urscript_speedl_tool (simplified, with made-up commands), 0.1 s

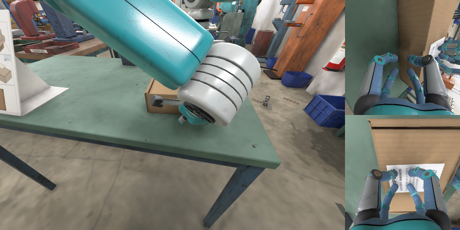R 74 182 429, 1 100 1, -76 1 -65, 32, tips 0 -23 122, 25 0 122, 0 23 122, -22 0 121. L 60 220 285, 5 70 71, -66 -51 55, 31, tips 0 22 123, 22 0 123, 0 -22 123, -22 0 123. Base. Head 0 40. Camera 268, 0 64 77, 100 0 0

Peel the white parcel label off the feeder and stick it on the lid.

right: speedl(in_tool([0.006, 0.010, -0.006, 0.00, 0.00, 0.00]), a=5)
right: rq_move(179)
right: set_thumb([0.000, 0.000, 0.000])
right: set_index([0.000, 0.000, 0.000])
right: set_middle([0.000, 0.000, 0.000])
right: set_ring([0.000, 0.000, 0.000])
left: speedl(in_tool([-0.023, 0.017, 0.030, 0.00, 0.00, 0.00]), a=5)
left: rq_move(192)
left: set_thumb([0.000, 0.000, 0.000])
left: set_index([0.000, 0.000, 0.000])
left: set_middle([0.000, 0.000, 0.000])
left: set_ring([0.000, 0.000, 0.000])
set_base([0.000, 0.000, 0.00])
set_head([0.00, 0.00])
